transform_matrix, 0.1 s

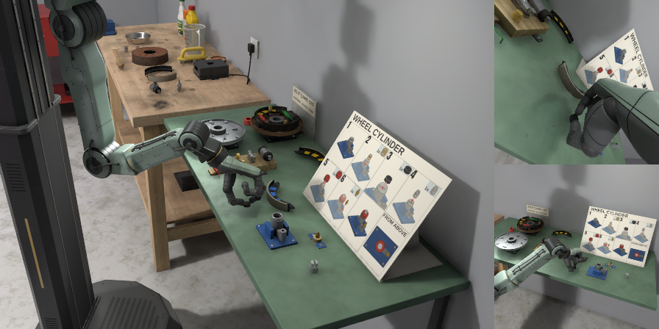R 548 -109 910, 19 -30 -94, 93 37 7, 6, tips 22 37 129, 24 71 131, 8 53 82, -13 50 72. Base. Camera 601 -1313 1728, -4 87 -49, 100 6 2
matrix: -0.322 0.928 0.187 0.548 0.882 0.366 -0.296 -0.109 -0.343 0.069 -0.937 0.910; gripper: 0.006; thumb: 0.022 0.037 0.129; index: 0.024 0.071 0.131; middle: 0.008 0.053 0.082; ring: -0.013 0.050 0.072
base: 0.000 0.000 0.000

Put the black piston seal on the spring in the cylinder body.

matrix: -0.322 0.928 0.186 0.565 0.882 0.366 -0.296 -0.127 -0.343 0.069 -0.937 0.934; gripper: 0.003; thumb: 0.022 0.039 0.128; index: 0.025 0.069 0.130; middle: 0.008 0.053 0.081
